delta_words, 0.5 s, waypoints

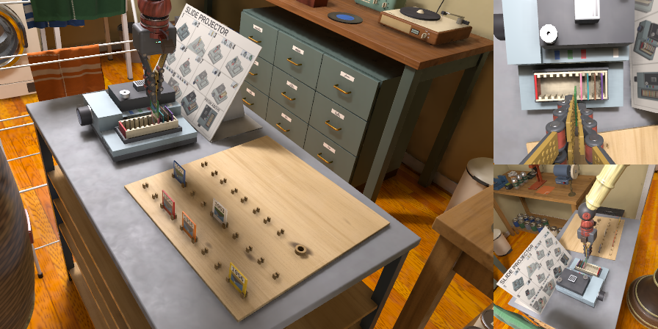R -187 505 992, -4 100 8, 84 -1 54, 2. Base. Camera 671, 6 58 81, 100 -10 0

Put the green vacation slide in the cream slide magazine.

R left 12 down 24 away 18 tipaway 1 cw 1 close 2 B500500500
